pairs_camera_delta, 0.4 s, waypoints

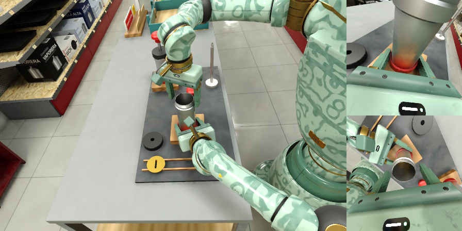R 34 -53 659, 13 67 73, -86 -29 41, 80. L 50 31 750, -22 -40 89, 95 -29 11, 70. Base. Camera 1383, -12 -67 -73

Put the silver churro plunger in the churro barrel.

R: position x=+13 y=-62 z=-7 rotation rx=-1.6 ry=-8.1 rz=-8.7 | L: position x=+0 y=+2 z=+1 rotation rx=-0.3 ry=+0.4 rz=-0.4 grip=-11 | base forward=+0 left=+0 turn_left=+0.0
